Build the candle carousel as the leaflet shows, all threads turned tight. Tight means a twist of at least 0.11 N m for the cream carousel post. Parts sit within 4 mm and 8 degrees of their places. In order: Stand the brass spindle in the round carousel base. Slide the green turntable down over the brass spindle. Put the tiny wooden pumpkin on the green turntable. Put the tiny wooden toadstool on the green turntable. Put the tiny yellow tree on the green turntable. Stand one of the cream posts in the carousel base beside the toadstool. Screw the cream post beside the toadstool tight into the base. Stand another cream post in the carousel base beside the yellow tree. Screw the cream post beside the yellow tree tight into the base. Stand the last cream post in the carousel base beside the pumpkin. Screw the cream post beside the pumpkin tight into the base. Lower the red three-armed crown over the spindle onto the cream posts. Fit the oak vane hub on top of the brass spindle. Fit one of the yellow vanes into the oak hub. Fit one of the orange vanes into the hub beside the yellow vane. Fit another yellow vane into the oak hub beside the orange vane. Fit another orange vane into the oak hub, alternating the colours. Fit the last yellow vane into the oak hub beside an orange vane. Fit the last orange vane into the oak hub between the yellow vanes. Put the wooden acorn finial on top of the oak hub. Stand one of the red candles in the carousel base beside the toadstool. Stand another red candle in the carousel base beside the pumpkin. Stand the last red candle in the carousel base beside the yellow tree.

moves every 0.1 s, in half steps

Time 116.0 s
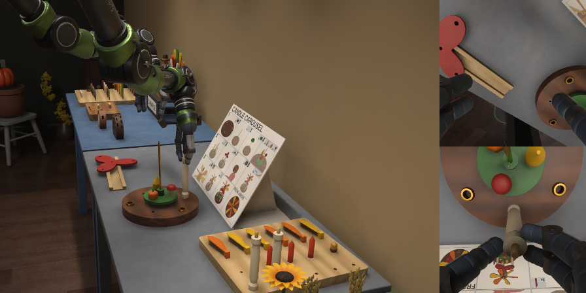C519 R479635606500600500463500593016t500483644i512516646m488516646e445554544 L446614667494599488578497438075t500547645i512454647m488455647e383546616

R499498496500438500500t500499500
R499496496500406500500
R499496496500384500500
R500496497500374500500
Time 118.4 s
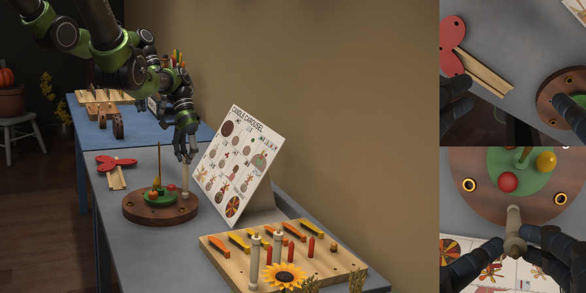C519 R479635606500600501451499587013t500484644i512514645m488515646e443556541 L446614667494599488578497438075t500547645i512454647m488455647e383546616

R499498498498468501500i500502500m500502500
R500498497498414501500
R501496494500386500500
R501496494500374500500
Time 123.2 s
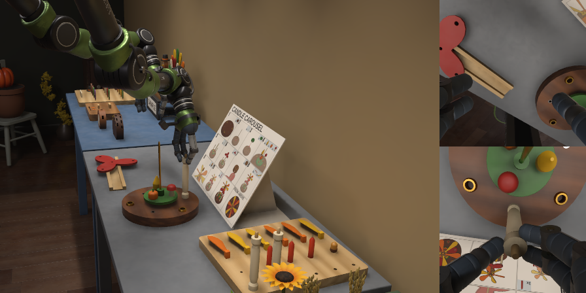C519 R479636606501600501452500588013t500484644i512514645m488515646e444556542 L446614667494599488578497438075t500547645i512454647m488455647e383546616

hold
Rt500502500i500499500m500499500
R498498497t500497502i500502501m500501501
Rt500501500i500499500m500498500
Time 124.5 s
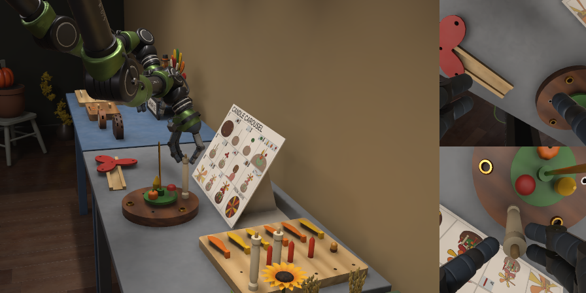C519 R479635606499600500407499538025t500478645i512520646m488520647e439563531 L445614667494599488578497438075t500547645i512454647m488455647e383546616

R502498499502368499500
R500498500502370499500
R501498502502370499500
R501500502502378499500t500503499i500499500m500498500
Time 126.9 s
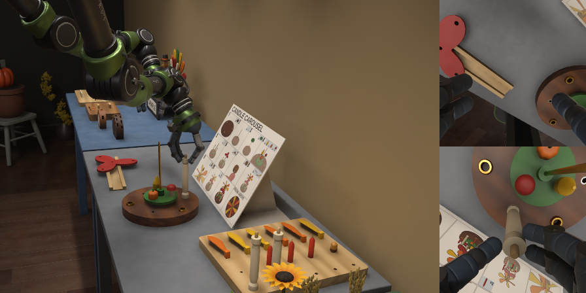C519 R479635606499600500407499538019t500481645i512518646m488519646e439563531 L445614667494599488578497438075t500547645i512454647m488455647e383546616

R503498500502368499500t500499500i500502500m500501500
R503498500502368499500t500498501i500502501
R501498502502368499500i500502501m500502500
R500500500502378499500t500501500i500500501m500499500
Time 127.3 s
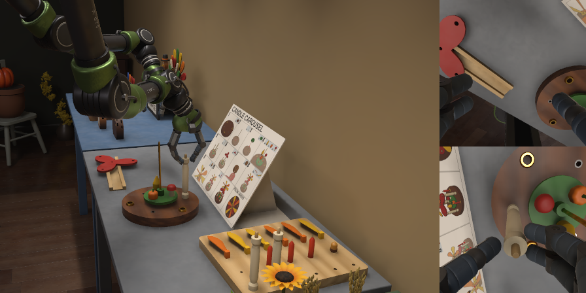C519 R479636607499600499409498458022t500480645i512519646m488519646e436569518 L446614667494599488578497438075t500547645i512454647m488455647e383546616

R499500498503392498500t500505498i500496499m500495499
Rt500501500i500499500m500499500
R499498496502500499500t500509497i500493498m500494498
R499498498500562500500t500517493i500486495m500487495
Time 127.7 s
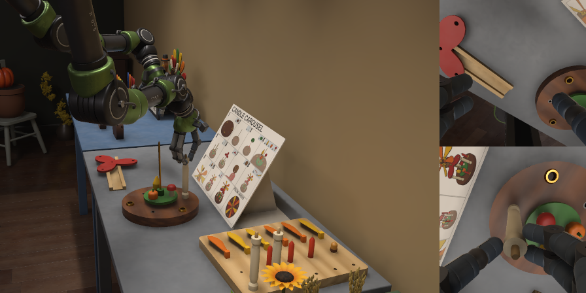C519 R479636607500600500435500424017t500483644i512517646m488517646e436570513 L446614667494599488578497438075t500547645i512454647m488455647e383546616

R500498500500604500500t500519491i500485494m500485494
R500498497500624500500t500516493i500490496m500489496
R502496496500630497500t500516493i500489496m500488496
R501496494500632497500t500517492i500488495m500487495
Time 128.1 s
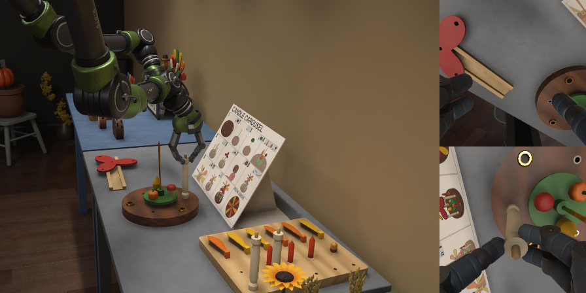C519 R479636607499600500402499482012t500485643i512514645m488515645e436568521 L446614667494599488578497438075t500547645i512454647m488455647e383546616

R499496496499634498500
R498496494499634498500t500517493i500488496
R498496494497634500500t500516493
R497496495497626500500t500508497i500494498m500494498
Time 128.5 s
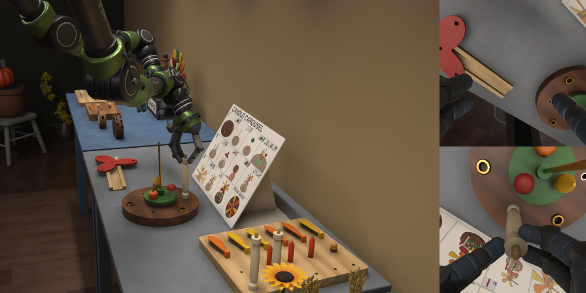C519 R479636606499600501419499559011t500486643i512514645m488515645e440561535 L446614667494599488578497438075t500547645i512454647m488455647e383546616

R498498497497612500500t500500499i500500499m500500501
R498498497497566500500t500499500i500501500m500501500
R499498498497500500500t500499500i500502500m500502500
R500498497498440501500
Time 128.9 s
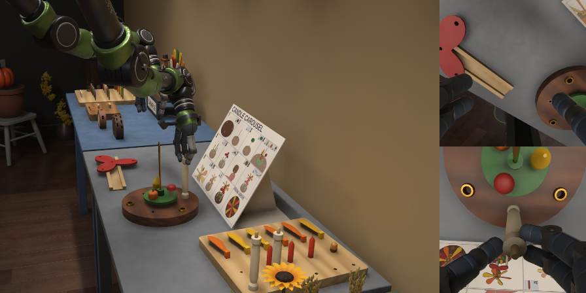C519 R479636606500600500452500588015t500483644i512515645m488516646e444555542 L446614667494599488578497438075t500547645i512454647m488455647e383546616

R499496496500398500500i500501500
R502496496500378500500
R502496496502370499500
R502496499500370497500t500501499
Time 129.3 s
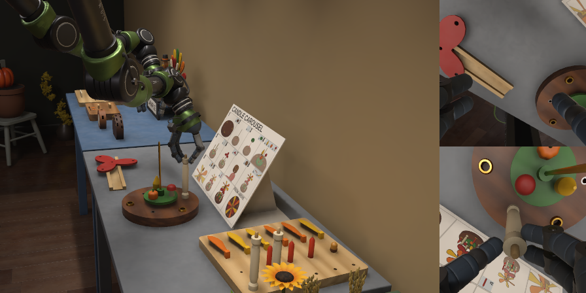C519 R479636606499600500407499538017t500483644i512516645m488517645e439563531 L445614667494599488578497438075t500547645i512454647m488455647e383546616

R502498499500370497500
R501498502502370499500
R501500502502368499500
R500498500502376499500t500499501i500501500
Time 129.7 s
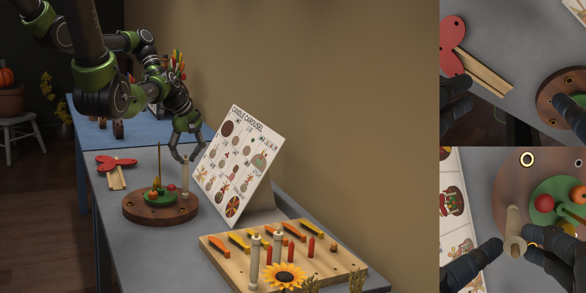C519 R479636607499600499409499458017t500483643i512516645m488517645e436569518 L446614667494599488578497438075t500547645i512454647m488455647e383546616

R499498498502390499500t500504499i500496499m500496499
R500498497503436498500t500512496i500490497m500490497
R500500497502502499500t500521490i500483493m500483493
R500500497500562500500t500521489i500483493m500482493
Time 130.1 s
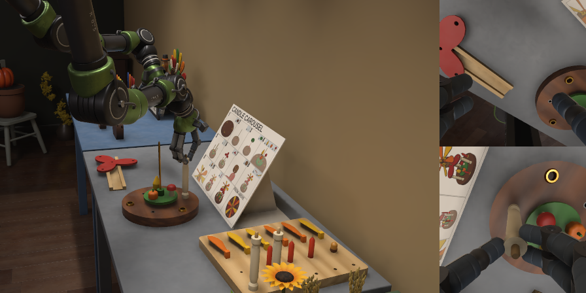C519 R479636607500600500435500424012t500485643i512514645m488515645e436570513 L446614667494599488578497438075t500547645i512454647m488455647e383546616

R500498497500602500500t500522489i500483493
R500498497500622500500t500521490
R500496497500630497500
R501496494500632497500
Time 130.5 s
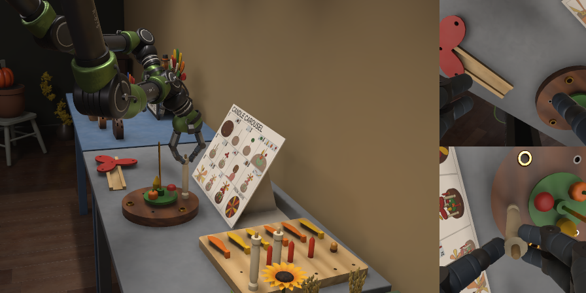C519 R479636607499600500402499482011t500486643i512513645m488514645e436568521 L446614667494599488578497438075t500547645i512454647m488455647e383546616

R501496494499632498500
R498498494499632498500t500519491i500484494
R497498495497632500500
R497498495497626500500t500514494i500489496m500488495
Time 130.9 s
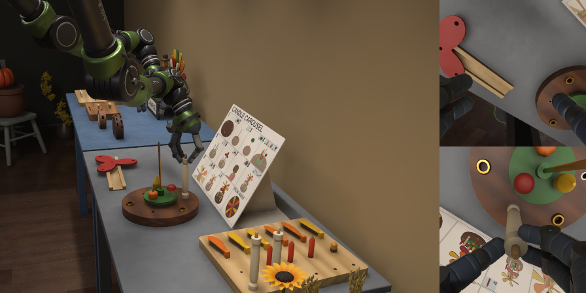C519 R479636606500600501420499560011t500486643i512513645m488514645e440561535 L446614667494599488578497438075t500547645i512454647m488455647e383546616

R498500497498612501500t500510497i500492498m500491497
R499500498498582501500t500507498i500495498m500494498
R499500498498546501500t500505499i500497499m500496499
Rt500503499i500498499m500497499
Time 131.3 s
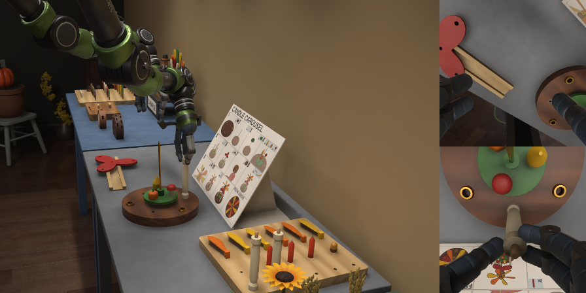C519 R479636606501600500462500593012t500484644i512514645m488514645e445554544 L446614667494599488578497438075t500547645i512454647m488455647e383546616

Rt500501500i500499500m500499500
Ri500500501
Rt500500501i500501501m500500501
R499500496500482500500t500501500m500499500
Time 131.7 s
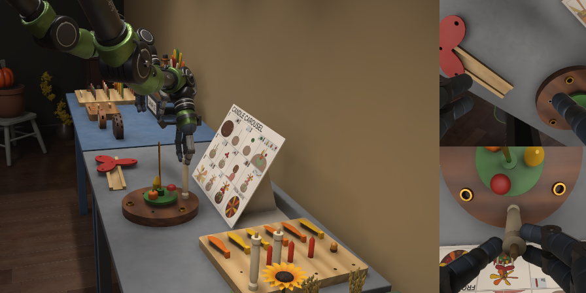C519 R479636606500600500464500593015t500483645i512515646m488515646e445554544 L446614667494599488578497438075t500547645i512454647m488455647e383546616

R499500496500452500500t500501500i500499499m500499500
R499498496500420500500t500499499i500500499m500501499
R499498496501392502500i500500499m500502499
R500496497500378500500
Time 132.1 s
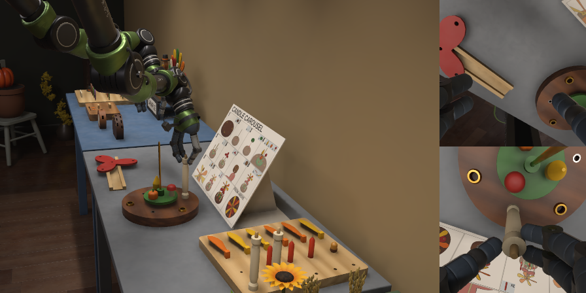C519 R479636606499600500423499563017t500482644i512516645m488516645e441559538 L446614667494599488578497438075t500547645i512454647m488455647e383546616

R502496496500370500500m500501500
R502498499499370498500
R503498500500368497500
R501498502502368499500
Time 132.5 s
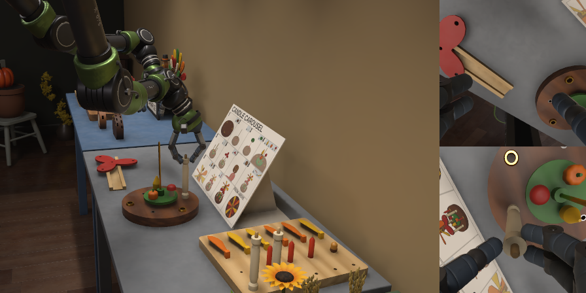C519 R479636607499600499401499487018t500482644i512516645m488517645e437566525 L446614667494599488578497438075t500547645i512454647m488455647e383546616

R501498502502368499500
R500500500502378499500t500498501i500501501m500502501
R499500498502392499500t500503500i500498500m500498500
Rt500510497i500492498m500492498
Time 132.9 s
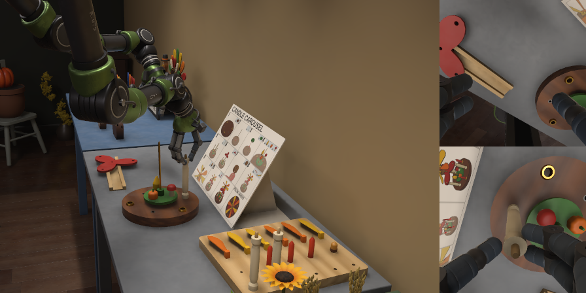C519 R479636607500600499434499425017t500482644i512516646m488517646e436570515 L446614667494599488578497438075t500547645i512454647m488455647e383546616

R500500497502500499500t500520491i500484494m500484494
R500500497502562499500t500523488i500481492m500481492
R500498497500604500500t500520490i500484493m500483493
R500496497500624500500t500517492i500486494m500485494
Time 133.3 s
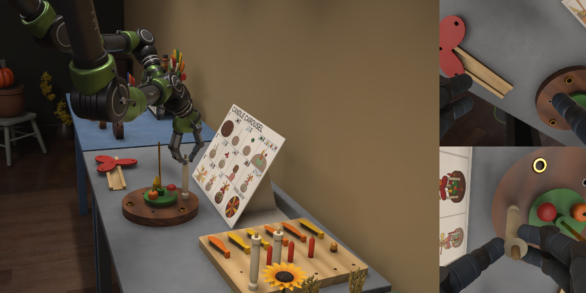C519 R479636607499600499411499454011t500486643i512513645m488514645e436569516 L446614667494599488578497438075t500547645i512454647m488455647e383546616

R500496497502630499500i500486495
R501496494500632497500t500518492
R499496496499632498500t500517492
R499496496499632498500t500517493
